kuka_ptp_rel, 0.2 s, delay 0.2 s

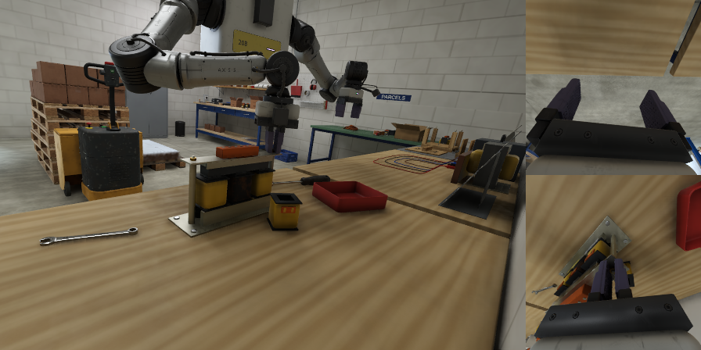R joints 42 37 -59 104 54 -96 80, 473 -189 145, 0 0 -100, 43 90 0, 9. L joints -25 58 13 144 60 -104 39, 249 373 228, 0 0 -100, 0 -100 0, 94. Torso joints 527. Base. Camera 962 -583 252, -77 58 -27, 58 81 10

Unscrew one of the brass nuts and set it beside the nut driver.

R: PTP_REL {A1 2.53, A2 0.86, A3 -3.54, A4 -0.01, A5 1.65, A6 2.05, A7 -22.17}
R: GRIP(0.0)
L: PTP_REL {A1 0.06, A2 0.01, A3 -0.05, A4 -0.01, A5 0.00, A6 0.00, A7 0.02}
